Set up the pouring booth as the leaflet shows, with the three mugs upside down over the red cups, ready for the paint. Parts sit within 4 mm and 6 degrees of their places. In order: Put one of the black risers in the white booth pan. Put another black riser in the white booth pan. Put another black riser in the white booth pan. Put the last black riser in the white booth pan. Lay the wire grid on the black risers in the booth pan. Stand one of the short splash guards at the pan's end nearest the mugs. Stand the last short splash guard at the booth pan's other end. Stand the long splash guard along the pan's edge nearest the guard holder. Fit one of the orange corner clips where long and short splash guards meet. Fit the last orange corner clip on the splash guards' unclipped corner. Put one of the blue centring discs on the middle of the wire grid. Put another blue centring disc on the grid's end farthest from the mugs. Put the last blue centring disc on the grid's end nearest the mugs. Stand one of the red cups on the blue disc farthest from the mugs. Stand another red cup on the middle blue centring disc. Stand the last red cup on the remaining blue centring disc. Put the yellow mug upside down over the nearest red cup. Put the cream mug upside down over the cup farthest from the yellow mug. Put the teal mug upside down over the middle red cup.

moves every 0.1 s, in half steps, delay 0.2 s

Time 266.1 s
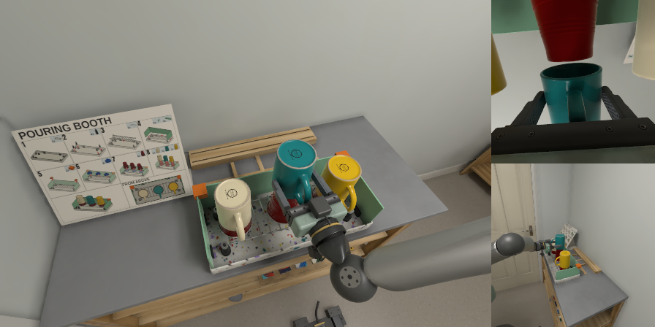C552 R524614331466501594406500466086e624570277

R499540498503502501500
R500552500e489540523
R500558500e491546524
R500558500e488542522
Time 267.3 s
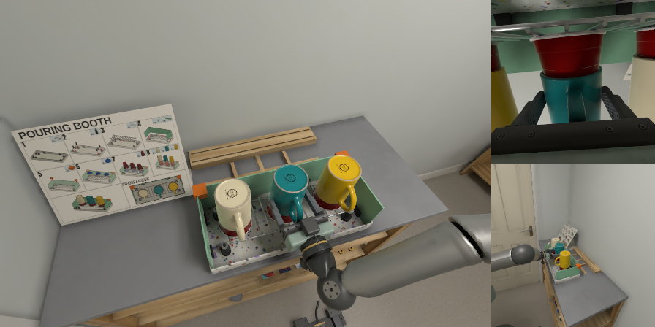C552 R524636331467499595405500467086e617586285

hold
R499498498500500500514
hold
hold
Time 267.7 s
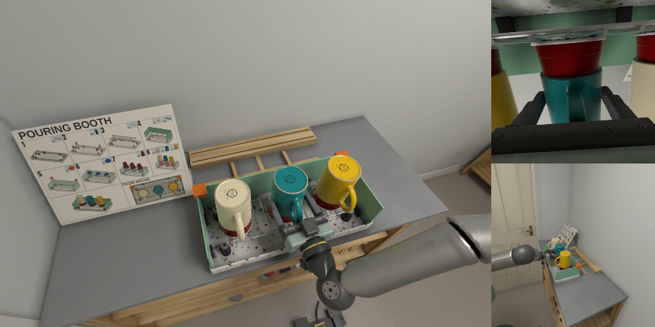C552 R524637331467499595405500467086e617586286

hold
hold
hold
R508492479
R516480457500500500503
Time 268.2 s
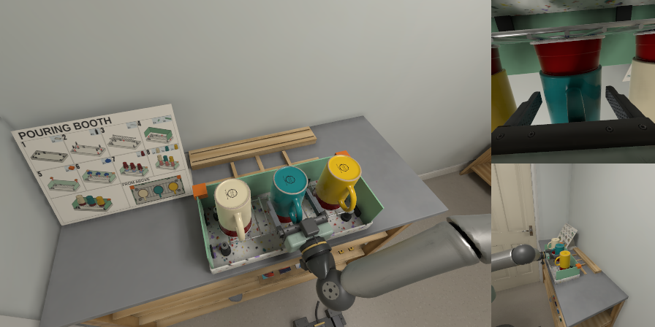C552 R524637331467499595405500467100e617586286

R520460448e519468486
R521444450500500500504e524456478
R514428461e522444470
R507422477500500500503e521442466
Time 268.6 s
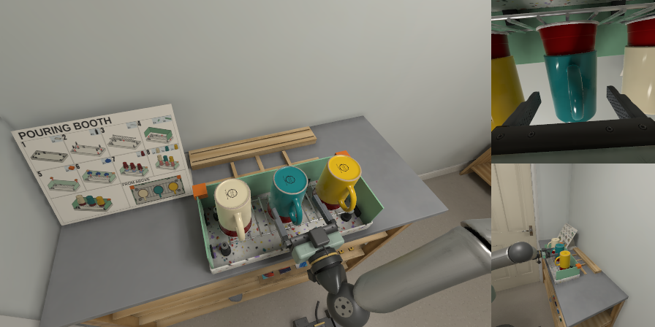C552 R528629320467499594406500467107e621579282

R504434488e519454470
R502452492e514468477
R501474497
hold
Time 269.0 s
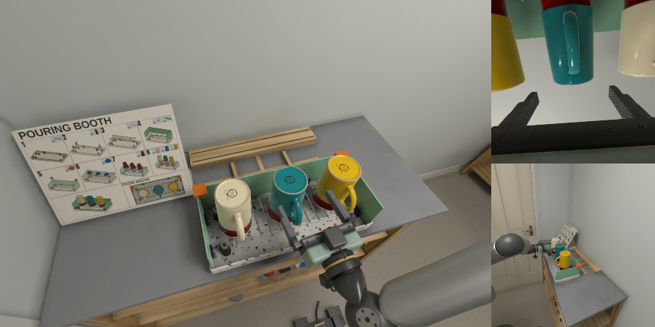C552 R529614316467499594406500467110e625569276

R500500500
hold
hold
hold
